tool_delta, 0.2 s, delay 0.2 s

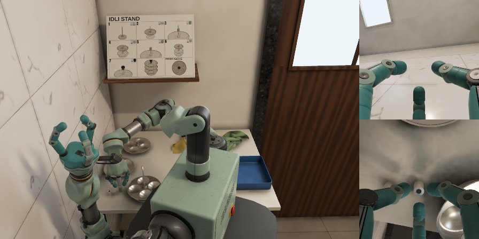R -285 921 973, 1 100 0, 97 -1 -22, 26, tips 0 -21 146, 18 10 146, -18 11 147. L -240 349 557, 19 -96 -22, 34 -15 93, 40, tips 0 28 146, 24 -14 147, -24 -14 146. Base. Camera 959, -1 51 86, 100 2 0

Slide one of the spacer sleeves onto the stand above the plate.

R500500519501500497501t500500500i500500500m500500500 L500500500500500500501t500500501i500500500m500500500 B500500500
